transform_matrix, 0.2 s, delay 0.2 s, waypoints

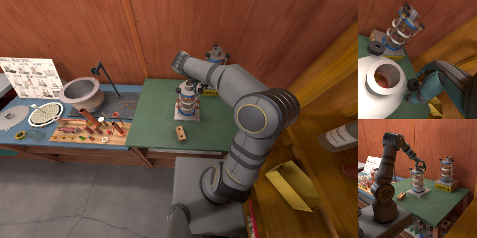R 476 78 232, 0 -8 -100, 51 -86 7, 35, tips 13 7 104, 13 72 105, 5 36 61. Base. Camera 9 163 666, 54 3 -84, 6 -100 0
matrix: 0.860 0.511 -0.001 0.476 0.509 -0.857 -0.082 0.078 -0.043 0.069 -0.997 0.232; gripper: 0.035; thumb: 0.013 0.007 0.104; index: 0.013 0.072 0.105; middle: 0.005 0.036 0.061
base: 0.000 0.000 0.000

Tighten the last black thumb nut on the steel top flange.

matrix: 0.865 0.501 0.001 0.472 0.501 -0.865 0.003 0.083 0.003 -0.002 -1.000 0.232; gripper: 0.036; thumb: 0.013 0.006 0.104
base: 0.000 0.000 0.001
